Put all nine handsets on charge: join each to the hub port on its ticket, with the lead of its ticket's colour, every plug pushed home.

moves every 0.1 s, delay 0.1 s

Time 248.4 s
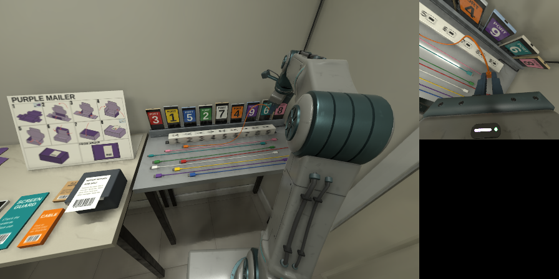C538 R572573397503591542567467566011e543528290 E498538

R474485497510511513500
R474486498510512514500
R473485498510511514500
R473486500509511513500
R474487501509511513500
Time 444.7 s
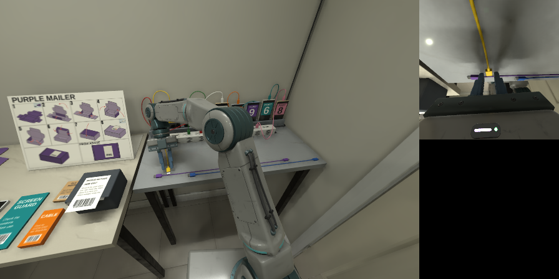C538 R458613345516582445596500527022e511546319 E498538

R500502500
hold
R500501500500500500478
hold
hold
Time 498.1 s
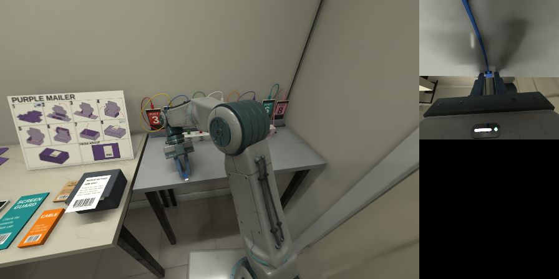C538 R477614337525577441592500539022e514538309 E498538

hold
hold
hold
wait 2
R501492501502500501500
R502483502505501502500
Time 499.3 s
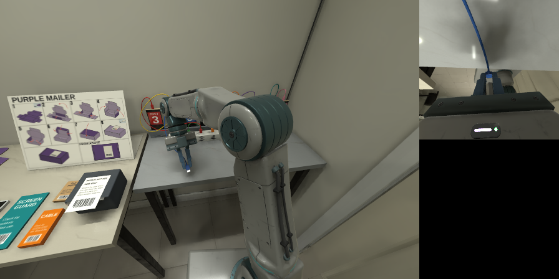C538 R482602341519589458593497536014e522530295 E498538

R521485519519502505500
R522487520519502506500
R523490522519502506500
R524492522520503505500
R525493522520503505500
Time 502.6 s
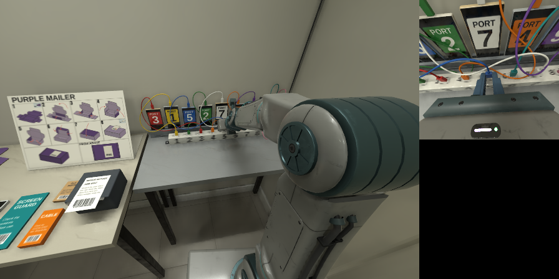C538 R522599402489564576599499515014e535525278 E498538

R500504502
R500505501
R500506501
R500507501
R500508501
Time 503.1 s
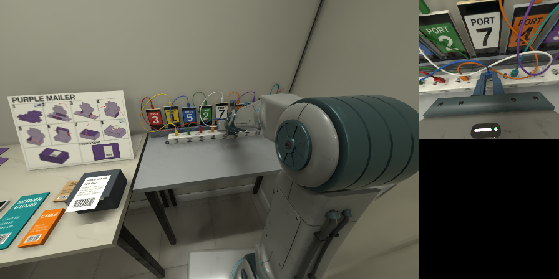C538 R521600403489563576599500515014e535525280 E498538

R500510502498500500500
R500511502
R500513503
R500514503498500499500
R500513503497500499500
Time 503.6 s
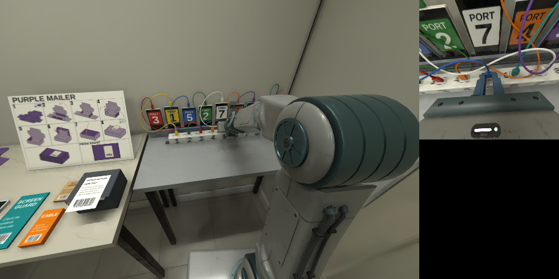C538 R521602403489563577599500515014e535525282 E498538

R500516503
R500518503
R500501501500500500500
hold
hold
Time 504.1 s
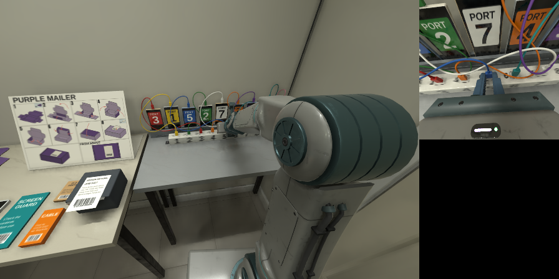C538 R521602403489563577599500514014e535525281 E498538

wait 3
R500500500
R501500499
hold
hold
R500500499499500500517
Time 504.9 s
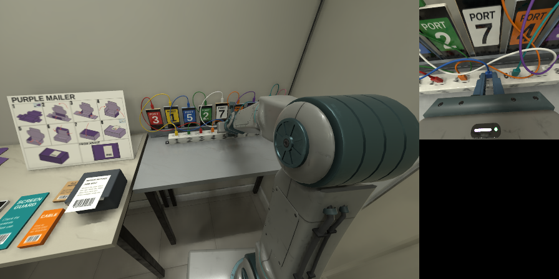C538 R521602403489563577599500514014e535525281 E498538

hold
hold
hold
R501499499
R502496492
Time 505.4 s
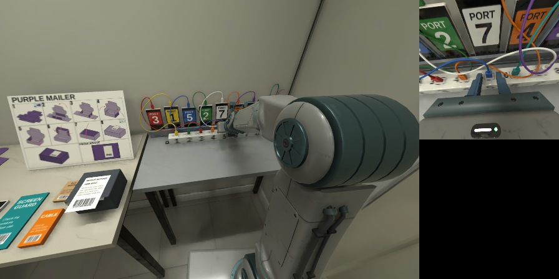C538 R521602403489564576599500514031e535525280 E498538

R503493483
R504490472499500500500
R506488464497500499500
R508483457495500499500
R508478454494500499500
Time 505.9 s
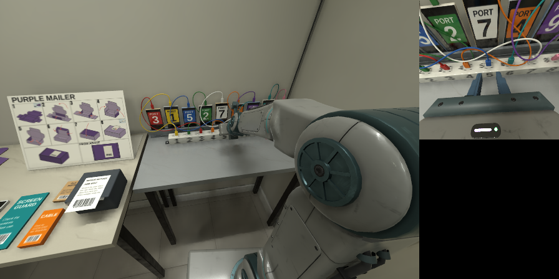C538 R524597388489566574599500515031e537523265 E498538

R508470455492500499500
R507463458491500499529
R507459463491500499500
R505459466491500499500
R504463471492499499500
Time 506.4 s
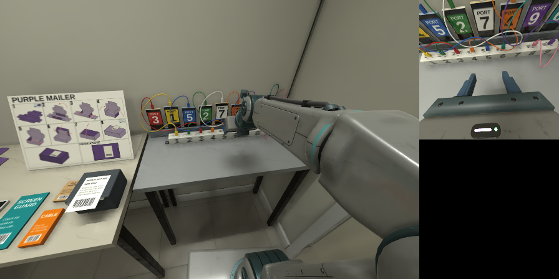C538 R527579367490576564599500515060e539526243 E498538

R504467476493499499500
R503474482495500499500
R502481488496500499500
R501490494
hold
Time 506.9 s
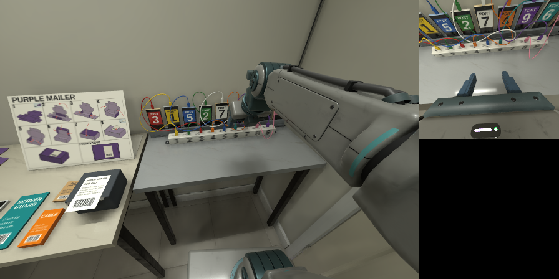C538 R528567359491581558599500515060e539527238 E498538

hold
R499500500
hold
hold
hold
hold
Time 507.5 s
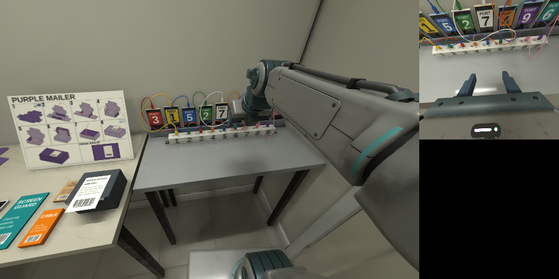C538 R528567359491581558599500515060e539527238 E498538

hold
hold
hold
hold
hold
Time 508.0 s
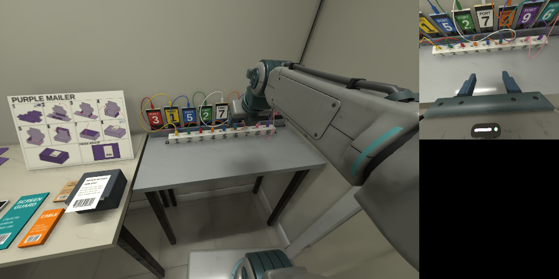C538 R528567359491581558599500515060e539527238 E498538

done
